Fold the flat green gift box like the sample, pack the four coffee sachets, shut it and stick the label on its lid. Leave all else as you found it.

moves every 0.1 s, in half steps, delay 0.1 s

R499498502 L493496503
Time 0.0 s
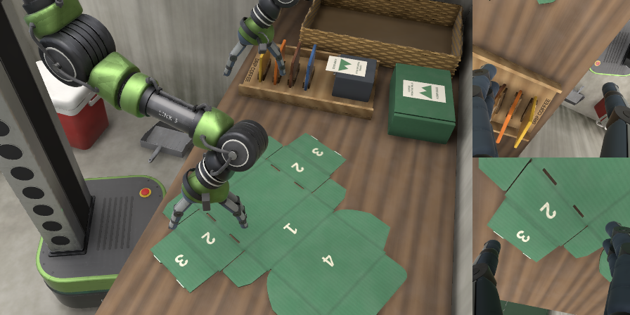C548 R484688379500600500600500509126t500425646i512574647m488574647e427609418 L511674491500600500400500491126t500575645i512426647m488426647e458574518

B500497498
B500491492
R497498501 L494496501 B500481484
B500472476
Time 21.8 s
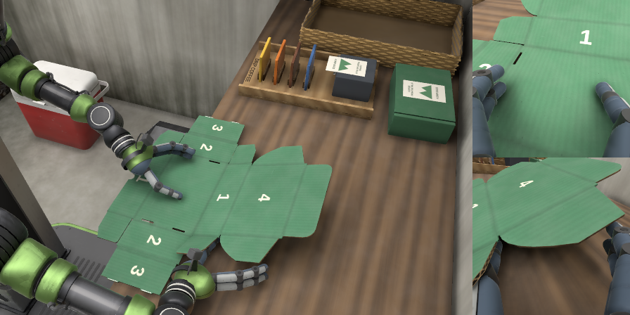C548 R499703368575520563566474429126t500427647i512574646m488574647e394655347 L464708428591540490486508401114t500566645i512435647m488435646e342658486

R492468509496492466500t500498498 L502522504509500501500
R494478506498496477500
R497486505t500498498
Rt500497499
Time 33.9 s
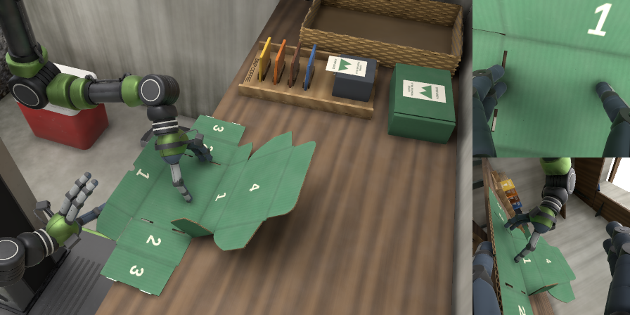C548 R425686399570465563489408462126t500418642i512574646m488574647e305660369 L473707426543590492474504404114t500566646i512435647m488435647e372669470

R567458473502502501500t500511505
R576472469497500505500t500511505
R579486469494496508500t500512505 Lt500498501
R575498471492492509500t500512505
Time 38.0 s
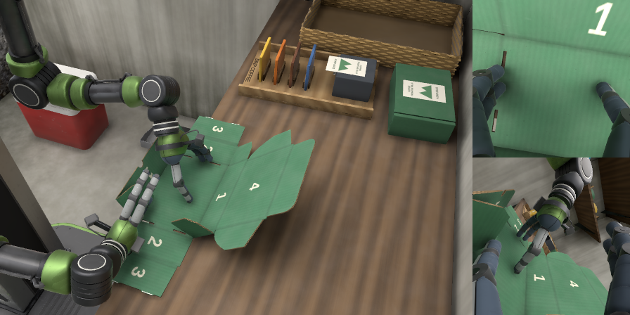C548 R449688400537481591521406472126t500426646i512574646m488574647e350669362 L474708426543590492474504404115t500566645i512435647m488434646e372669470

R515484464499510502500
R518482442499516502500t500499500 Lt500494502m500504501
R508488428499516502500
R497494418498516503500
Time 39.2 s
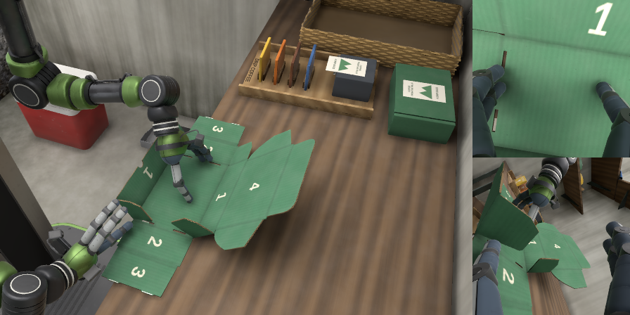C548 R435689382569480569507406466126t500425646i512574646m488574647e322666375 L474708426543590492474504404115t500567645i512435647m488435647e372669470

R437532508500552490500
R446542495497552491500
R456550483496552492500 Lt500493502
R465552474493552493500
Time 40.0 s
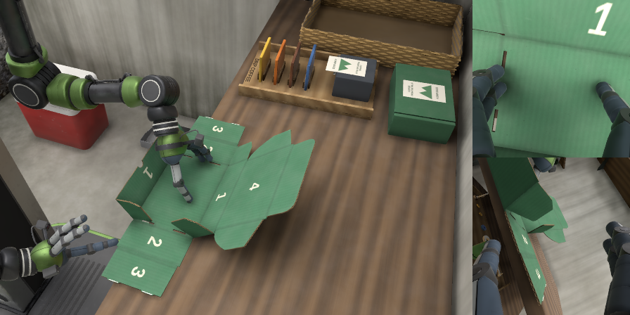C548 R423701379592475530483405472126t500425646i512574646m488574647e297654376 L474708426543590492474504404114t500566646i512435647m488435646e372669470

hold
hold
R533500491 Lt500493502
R558498482 Lm500505502
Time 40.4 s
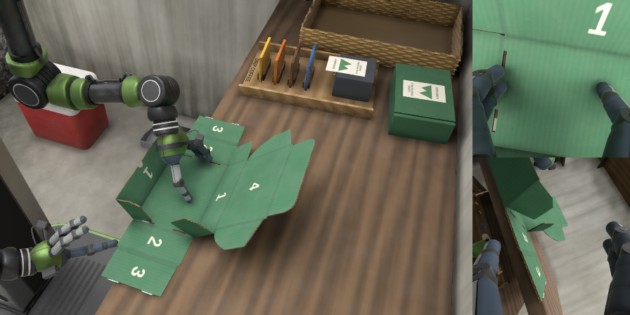C548 R423701378592475529483405472126t500425646i512574646m488574647e298655376 L474708426543590492474504404114t500566646i512435647m488436646e372669470

R562492477500502500500
R540482481 Lm500504502
R518460488
R506440494500500500500 Lm500504501
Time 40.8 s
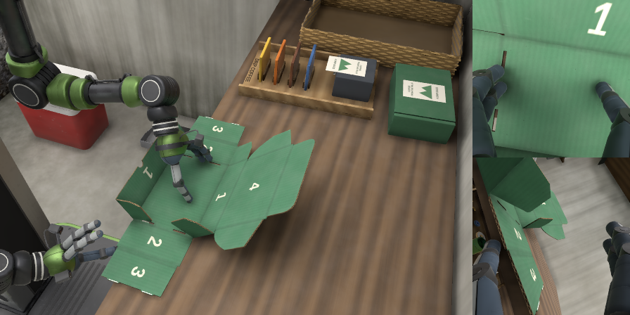C548 R431699375592475529483405472126t500425646i512574646m488574647e303658375 L473707426543590493474504404114t500566646i512435647m488435647e372669470

R510434500505498496500
R522436503511496491500
R529444510512494486500t500502500
R530450520509494487500
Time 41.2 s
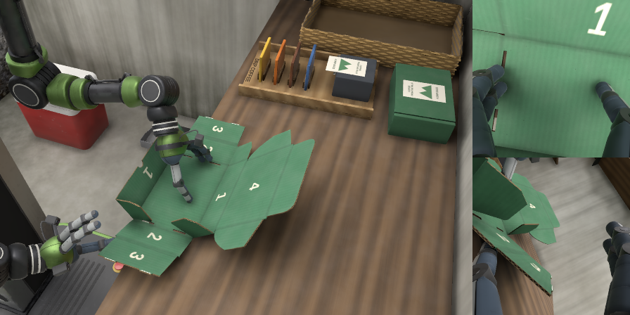C548 R433689375591471529481407469126t500422645i512574646m488574647e302657376 L473707426543590492474504404114t500566646i512435647m488435647e372669470

R525458531505492489500t500504501
R519468540501490491500t500505502 Lt500493501
R517478543500490493500 Lm500504500
R515486539500490493500 L498518503
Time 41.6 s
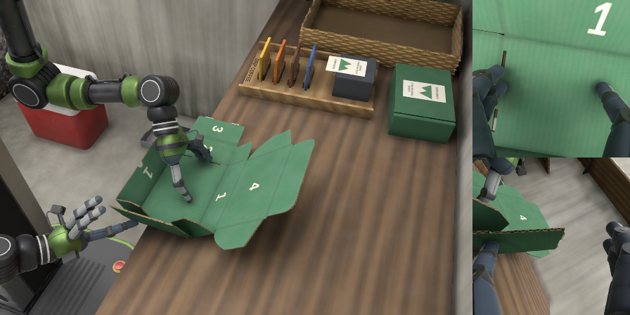C548 R437682381588465533477409466126t500424645i512574646m488574647e304659370 L473708426543590493474504404114t500566645i512435647m488435647e372669470

R507494519501496496500t500504502
R498502496502502501500i500499500 Lm500504501
R492510476502508504500t500505502i500496501m500497501
R489522466501508506500t500509503i500492503m500492503 Lt500493502
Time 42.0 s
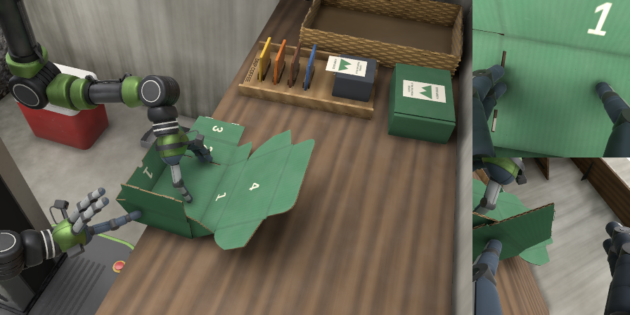C548 R438681382587464534476409465126t500427646i512573647m488574647e304659369 L474708426543590492474504404114t500566645i512435647m488435646e372669470

R490540462501508506500t500518504i500486504m500485504
R487556462499508504500t500520504i500484504m500484504
R478550483491512503500t500524503i500482503m500482503 Lt500493503
R465534505481516504500t500517500i500487501m500487501 L498516503
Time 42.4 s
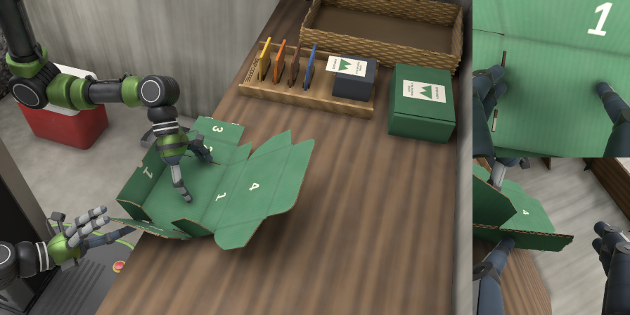C548 R435689375590467529477408468091t500448651i512556651m488557651e304658374 L474708426543590492474504404114t500566645i512435647m488436646e372669470

R454518522476518503500t500513499i500490500m500489500 L498508503
R447512522479516503500t500512497i500490499m500490499 L498500503
R446508516t500511496i500489498m500489498 L496492502m500502501
R447508510t500512495i500488497m500488497 L499486502m500500501
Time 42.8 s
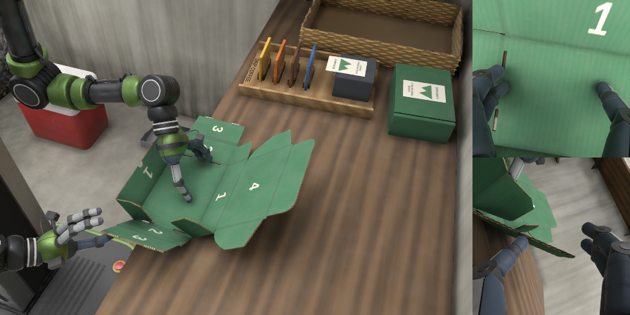C548 R427692379593472525476405481060t500465649i512543650m488543651e293653366 L473707426542591493474505404110t500564647i512435647m488438647e373669470

R462504506t500484497i500507496m500507496 L499486502t500496501m500497500
Rt500472498i500519497m500519497 Lt500503499
R493500503t500473499 Lt500506498m500498499
hold
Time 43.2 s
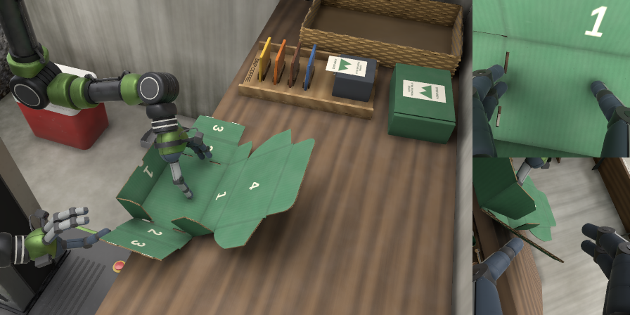C548 R422692379593472524476405482090t500446646i512553647m488553647e290651364 L473705426542590494473507404110t500562647i512435647m488436647e373669470

hold
L500500500
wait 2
R499500502
hold
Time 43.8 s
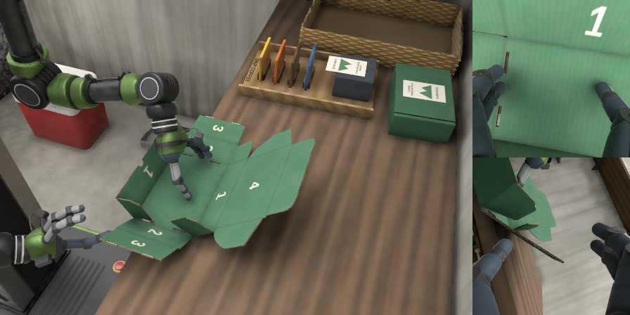C548 R422693379593472524476405482099t500441645i512558647m488558647e290651364 L473705426542590495473507404113t500566646i512435647m488435647e373669470

R497500501
R497500501
hold
hold
hold
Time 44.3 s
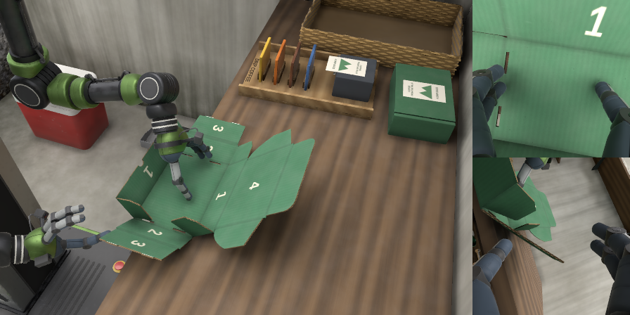C548 R422693380593472524476405482099t500441645i512558647m488558647e290651363 L473705426543590495473507404113t500566646i512435647m488435647e373669470

R500494500 L500494500
R500482500e499484497 L500484500e500484500
R500468500e501468498 L500468500e500468500
R499454502e502454497 L500454500e500452500
R499444502e499446497 L497444501e500448500
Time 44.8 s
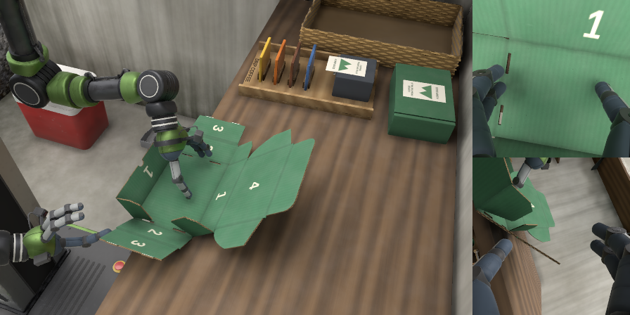C548 R422689379593472524476405482099t500441645i512558647m488558647e290646363 L473702426543590495473507404113t500566646i512435647m488435647e373665470

R499436502e497444498 L497436501e503446499
R500438500e497444501 L499438502e503446499
R500440500e497444501 L500440500e503446499
R500444500e500446500 L500444500e503446499
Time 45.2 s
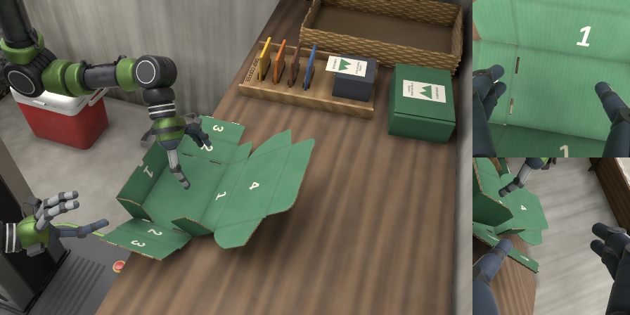C548 R422679380593472524476405482099t500441645i512558647m488558647e289637363 L473692426542590495473507404113t500566646i512435647m488435647e373656470

R499448502e501446498 L500446500e500446500
R499448502e501446498 L500448500e500446500
R500446500e501446498 L500446500e500446500
R500444500e500446500 L500446500e500446500
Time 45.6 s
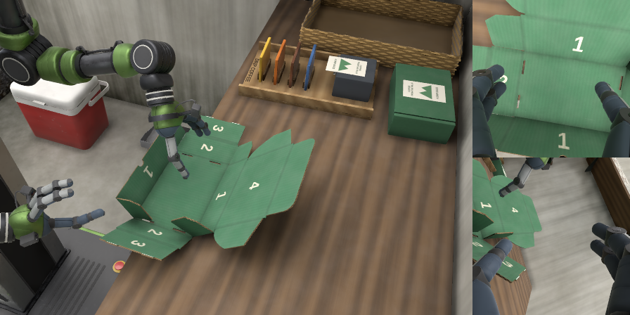C548 R422671380593472524476405482099t500441645i512558647m488558647e289630363 L473684426542590495473507404113t500566646i512435647m488435647e373649470

R500446500e500446500 L499446502e500446500
R499448502e500446500 L499446502e500446500
R499446502e500446500 L499446502e500446500
R500446500e500446500 L500446500e500446500
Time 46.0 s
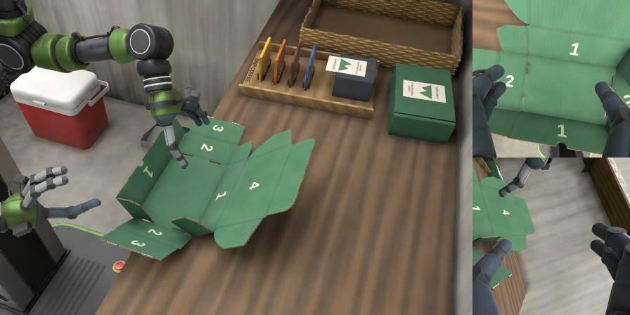C548 R422662380593472524476405482099t500441645i512558647m488558647e289621363 L473674426542590495473507404113t500566646i512435647m488435647e373640470

R500444500e500446500 L500446500e500446500
R498446499e500446500 L500446500e500446500
R499450502e501448498 L500450500e500446500
R499458502e503450499 L499458502e497446501
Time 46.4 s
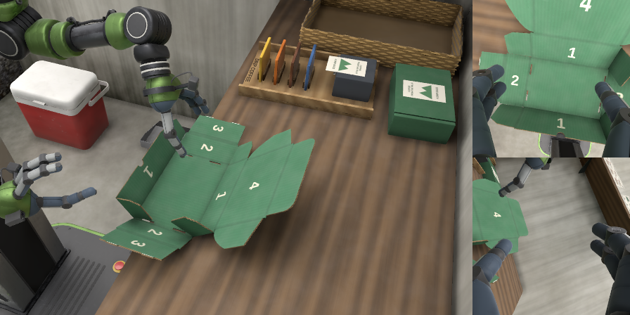C548 R422652380593472524476405482099t500441645i512558647m488558647e289612363 L473665426542590495473507404113t500566646i512435647m488435647e373630470

R500470500e506462499 L497470501e497458501
R500482500 L497482501e497474501
hold
hold
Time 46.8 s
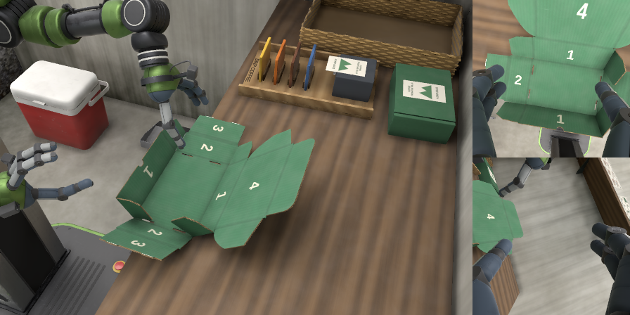C548 R422647380593472524476405482099t500441645i512558647m488558647e290605363 L473659426543590495473507404113t500566646i512435647m488435647e373623470

hold
hold
B500505498
B500514495
B500525491
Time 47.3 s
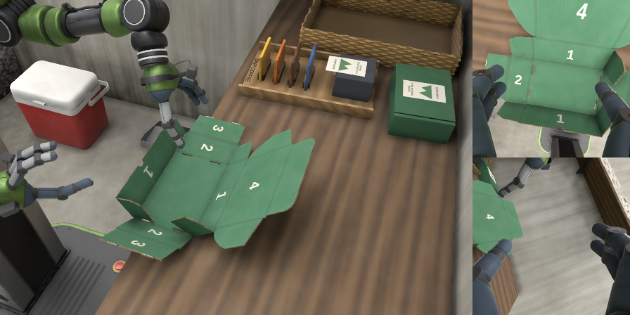C548 R422646380593472524476405481099t500441645i512558647m488558647e290604364 L473659426543590495473507404113t500566646i512435647m488435647e373623471

B500534488
B500543485
B500550482
B500556479
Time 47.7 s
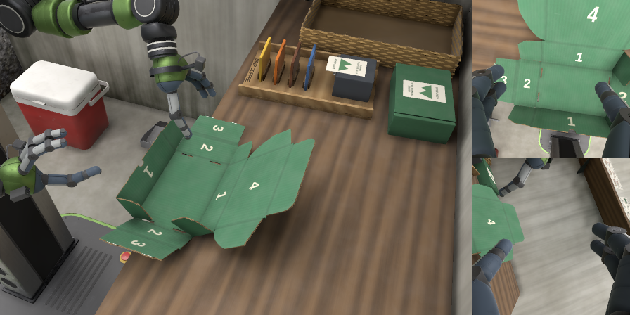C548 R425646390594472521475405482099t500441645i512558647m488558647e293604378 L478659435542590493470507405113t500566646i512435647m488435647e379623482

L500500500 B500560478
B500563477
B501565476
B501565476
